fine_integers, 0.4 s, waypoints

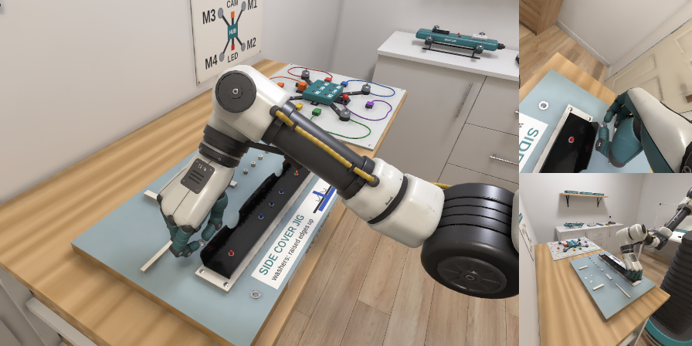R 526 -230 70, 8 -3 -100, 27 96 -1, 2, tips 18 34 106, 18 58 108, 7 44 67, -10 40 59, -21 39 54. Base. Camera 337 51 459, 26 -75 -61, -93 -36 4
52568,-22967,7028,4206,30242,-312,171,1803,3396,10610,1836,5762,10791,677,4372,6707,-957,3995,5942,-2111,3945,5413,0,0,0

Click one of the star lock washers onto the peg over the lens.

49342,-25715,5028,4141,30328,-164,0,1842,3905,10346,1939,5201,10431,678,4424,6300,-1006,4132,5665,-2125,4080,5135,4,-59,1
